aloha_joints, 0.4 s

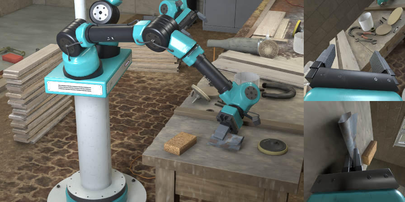R joints 21 64 64 -75 83 48, 683 -636 20, -40 -72 -56, -27 -49 83, 2. L joints -2 28 139 148 51 -52, 508 46 212, 77 -57 -28, -59 -49 -64, 94. Camera 777 -2198 846, -19 89 -41, 98 21 0
[-0.035, 0.492, 2.419, 2.586, 0.895, -0.912, 1.00, 0.364, 1.122, 1.120, -1.308, 1.445, 0.834, 0.02]

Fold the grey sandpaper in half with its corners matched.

[-0.035, 0.492, 2.419, 2.585, 0.894, -0.912, 1.00, 0.362, 1.112, 1.123, -1.305, 1.448, 0.829, 0.44]
